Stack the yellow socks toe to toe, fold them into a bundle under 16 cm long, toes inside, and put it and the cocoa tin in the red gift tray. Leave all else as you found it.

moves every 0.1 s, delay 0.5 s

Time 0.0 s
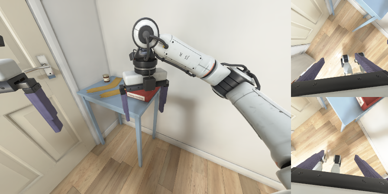C533 R499568324500600500594500534128e566533323 L425554290500600500594500534128e378520241 E480533

hold
R500498500 L500498500
R500492500e500492500 L500492500e500492500
R500483500e500483500 L500484500e500483500
R500477500e500478500 L500477500e500478500
R500474500e499476500 L500473500e501476501
R500475500e499476500 L500474500e501476501
R500477500e500477500 L500477500e500477500
R500478500e500478500 L500478500e500478500
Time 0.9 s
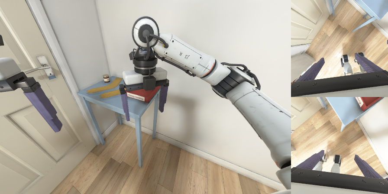C533 R499568324500600500594500534128e566533323 L425554290500600500594500534128e378520241 E480533

R500479500e500479500 L500480500e500479500
R500480500e500479500 L500480500e500480500
R500482500e501481500 L500482500e499481499
R500487500e502484500 L500487500e498483499
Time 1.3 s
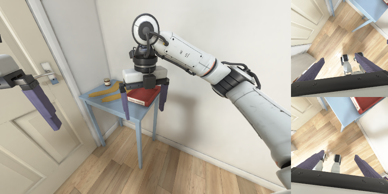C533 R499566324500600500594500534128e566532323 L425552290500600500594500534128e379519241 E480533

R500494500 L500494500
L500499500
hold
hold
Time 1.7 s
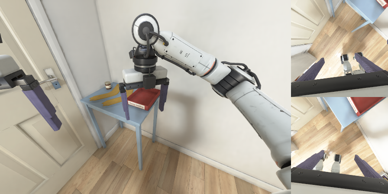C533 R499567324500600500594500534128e566532323 L425552290500600500594500534128e379519241 E480533

hold
hold
R499500499
R497502496498501501500
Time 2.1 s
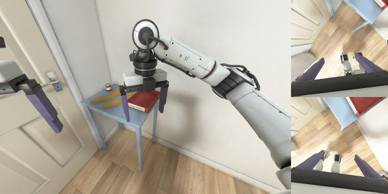C533 R499568324500600500594500534128e566534323 L425554290500600500594500534128e378520241 E480533

R495504491495502503500
R492505487492503504500e504505500
R489506482490504506500e504505500
R487505477487505507500e504507500
R485504472484506507500e507507499
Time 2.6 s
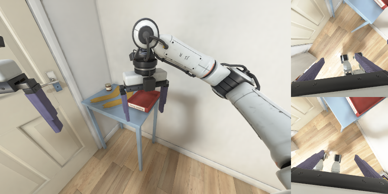C533 R498568324500600500594500534128e566534323 L425554290500600500594500534128e378520241 E480533

R482502467481508508500e507508499
R480497464478510508500e507513500
R479491461475512508500e507512500
R477486459471514508500e511515498
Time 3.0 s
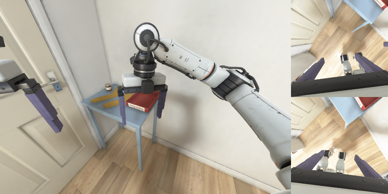C533 R494571317492599487595511528128e568537323 L425555290500600500594500534128e378520241 E480533

R476479461467516507500e510515498
R476469465464517505500e512515497
R476461471460519503500e513518496
R475453480456521501500e514517495
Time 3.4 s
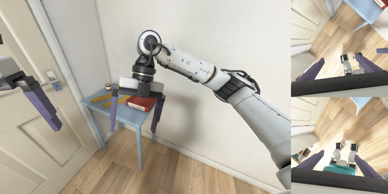C533 R486571302478589461596528510128e571541323 L425554290500600500594500534128e378520241 E480533

R475450492453521498500e512518495
R476447507450521496500e512519494
R477448523446521493500e516520492
R479453540443521491500e517518491
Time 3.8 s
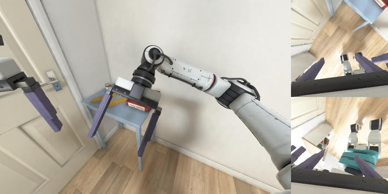C533 R476559286457559431590531471128e575547322 L425554290500600500594500534128e378520241 E480533

R480463556441520489500e515517491
R482476568439518487500e514516491
R483490575437516486500e512513492
R485506577436515486500e508509494
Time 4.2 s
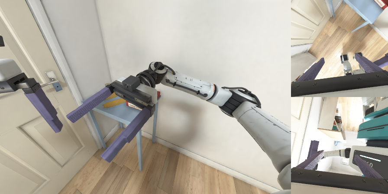C533 R466538285435508425575490434128e581554319 L425554290500600500594500534128e378520241 E480533

R486523574436513485500e507507495
R489540567436512484500e506505496
R494553560438512483500
R501563552442513482500
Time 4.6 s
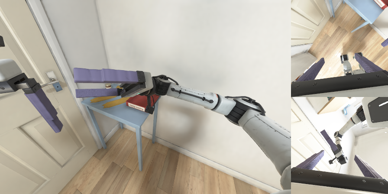C533 R458524306416471454552432449128e585559317 L425554290500600500594500534128e378520241 E480533

R512564546447515482500
R524561542453518483500e509486499
R536555540459522484500e512483498
R546548538463525485500e511480498
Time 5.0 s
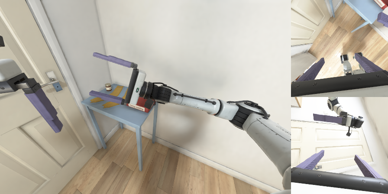C533 R452536340404474508527410535128e589561315 L425554290500600500594500534128e378520241 E480533

R554542533466527486500e512479497
R559537528469528488500e512481496
R562532520472529489500e510483496
R563527514474530490500e509483496
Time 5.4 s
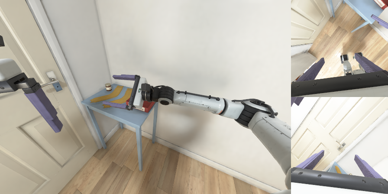C533 R459562360408517536524453585128e593556314 L425554290500600500594500534128e378520241 E480533

R563522507477530492500e509485495
R562518502480529493500e510487494
R559515497482527493500e509487495
R555511494484526493500e507490496
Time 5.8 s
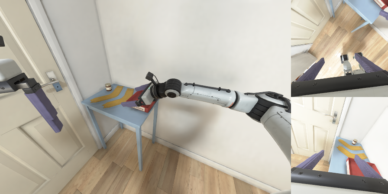C533 R483580373433554550554490583128e599548312 L425554290500600500594500534128e378520241 E480533

R550507491486525494500e505491495
R545504489488522495500e505490495
R540503488490520495500
R535501489491517495500
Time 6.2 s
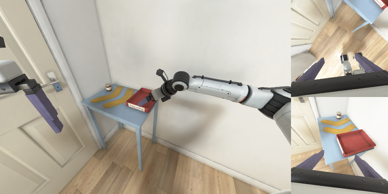C533 R510590376463577551585506552128e603542309 L425554290500600500594500534128e378520241 E480533

R528500490493514496500
R523500491495512497500
R518499492496510497500
R512499494497506498500e501496499
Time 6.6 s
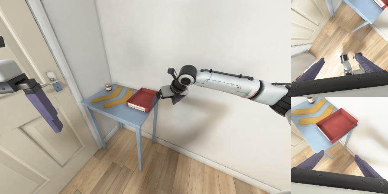C533 R531592371486589544598506518128e607538307 L425554290500600500594500534128e378520241 E480533

R506500497498503499500e501495499
hold
hold
hold
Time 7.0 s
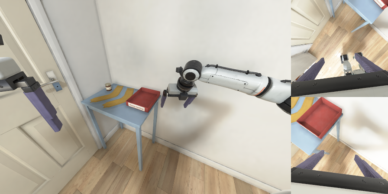C533 R543592367500593536600502497128e608537305 L425553290500600500594500534128e378520241 E480533

hold
L508501505501500500460e504492502
L517502511503500501460e508485505
L529502519505500502460e515477510
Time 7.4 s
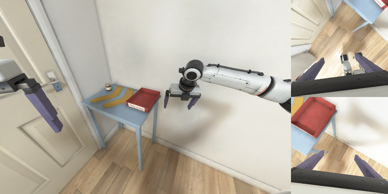C533 R545593366502594534600500492128e608537305 L425554290500600500594500534128e378520241 E480533

L538503525507500502460e522471514
L542503528508500503460e526476520
L543503528508500503460e528484525
L544504529508500502471e531489527
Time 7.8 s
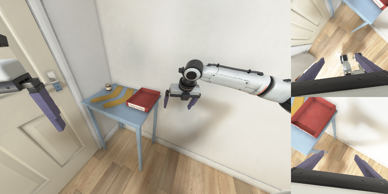C533 R545592366503594534600500492128e608537305 L427554291500600501594500534128e379519241 E480533

L544504529508500502500
L542503527508500502500
L537503524508500502500
L526502517506500501500
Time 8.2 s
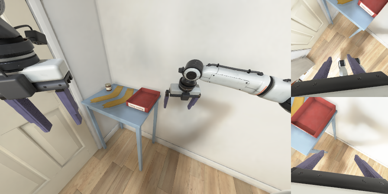C533 R545592366503594534600500492128e608537305 L445556303495599512594501534045e391507251 E480533

L516501510
L507500505502501500500
L502500502
hold
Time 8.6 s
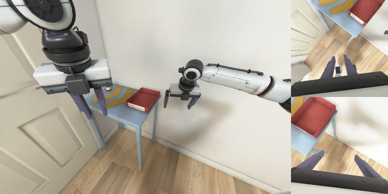C533 R545592366503594534600500492128e608537305 L463557315491597523594501534035e405504262 E480533

hold
B500500501
B504500507
B512500519
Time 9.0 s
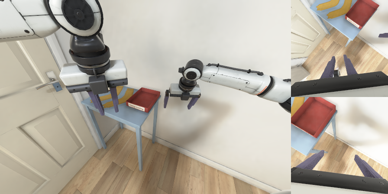C533 R545592366503594534600500492128e608537305 L467558318490596526594501534035e409503264 E480533

B520501533
R498501502 L498501501 B528501546
R498500501 L498501500 B534502556
B539502564
B542503570
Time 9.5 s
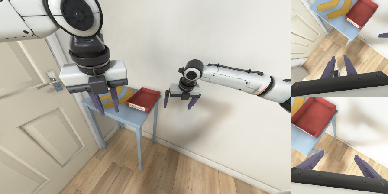C533 R545592366502594534600500492128e608537305 L467557318490596526594500534035e409503264 E480533

R499500500 L499500500 B544503574
L499500500500499500500 B544503574
R499500500 B543503572
B540503567
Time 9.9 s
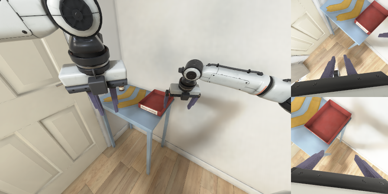C533 R545592366502594534600500492128e605537310 L467558318490596526594500534035e406503263 E480533

L500499499 B535502560
B529501550
R502499499 L501499499 B522501538
B515501525
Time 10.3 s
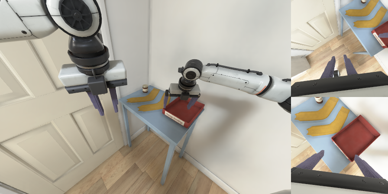C533 R545592366503594534600500492128e604536310 L467558318490596526594500535035e407503263 E480533

R501499499 B507500511
R502499499 L502500499500501500500 B506500497
B514499482
B528499467
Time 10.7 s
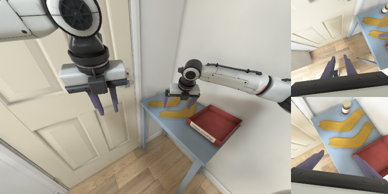C533 R545592366503594534600500492128e608536305 L467558318490596526594500535035e409503263 E480533

B541498454
R500502501 L500501503 B551498443
R501501500500501500500 B557497435
B561496430
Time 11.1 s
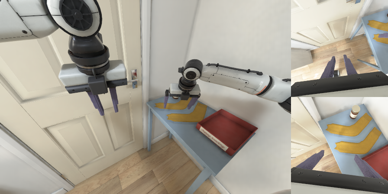C533 R545592366503594534600500492128e609537306 L467557318491596526594500534035e409504266 E480533

R501501500 B562496428
B561496429
L501500500 B556496434
B549497443
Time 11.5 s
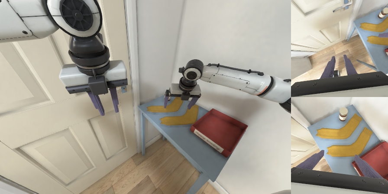C533 R546592366503594534600500492128e608537305 L468558318491596526594500534035e409504264 E480533

B540498453
R499499499 L500499498 B529499466
B517500480
R499499499 L499499498
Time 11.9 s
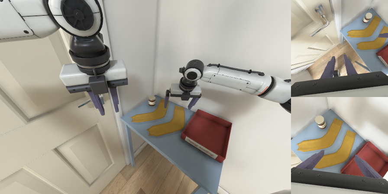C533 R546592366503594534600500491128e610537305 L468558318491596526594500534035e410503269 E480533

R499498499
hold
R500500501500499500500
hold
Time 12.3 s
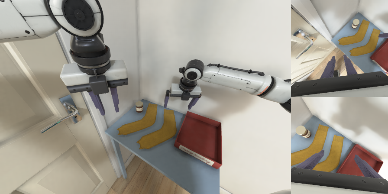C533 R546593365503594534600500491128e609537304 L468558318490596526594500534035e409503264 E480533

hold
hold
E498504
E489518
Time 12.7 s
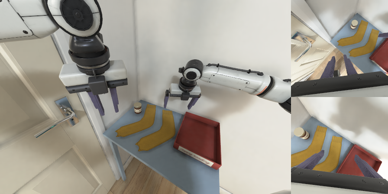C533 R545592366503594534600500492128e608537305 L467558318491596526594500534035e409504264 E480533

E480533
E478537
hold
hold
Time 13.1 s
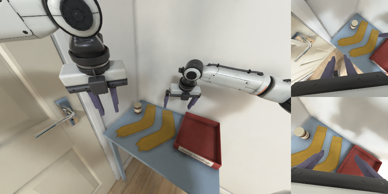C533 R545592366502594534600500492128e608537305 L467558318491596526594500534035e409504264 E480534

hold
hold
hold
hold
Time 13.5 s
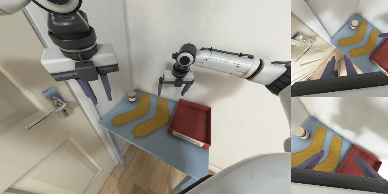C540 R535590370500594534600500500128e602534314 L461555316489596525591500541035e407501258 E476540

hold
R499503504500500500460 L505508502
R498506510500501500460 L510517504500499500500
R497511516500501500460 L517529508500498500500
R495514520500501500460 L522538511500498500500
R494517524500501500460 L525544512499498500500
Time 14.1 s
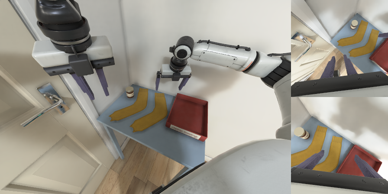C542 R533590371499594534600500501128e601534316 L460555316488596525591500542035e406501257 E475542

R494518526500502500460 L526544512499498499500e522517520
R494519525500502500471 L527544512500498499500
R494519523501501500500 L527544512500498499500
R496521518501501500500 L527545511500498499500
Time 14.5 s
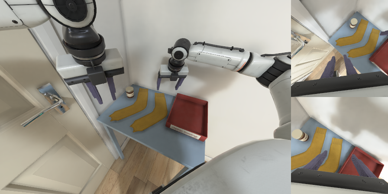C541 R532594377500594534600500500085e598535318 L467566319488596525590500544035e411505263 E475542

R498521512 L525545511500497500500
R499520507 L521543510e524521511
R499521503 L517541508501499499500
R500521502 L510538504
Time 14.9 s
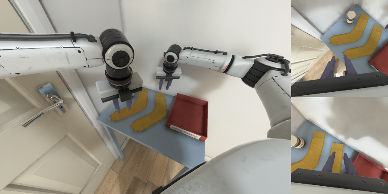C541 R529601387501594533600500497035e592537322 L477584324487596523588501547035e419512270 E475542

R500520501 L504534502
R500516500e498502501 L501528501
R500511499 L500523500
R499505500 L500513500
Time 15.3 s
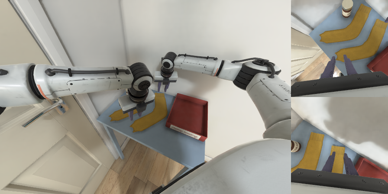C542 R528610391501594534600500497035e588541324 L487603328486597522587501550035e431522276 E475542

L500504500500500500500
hold
hold
hold
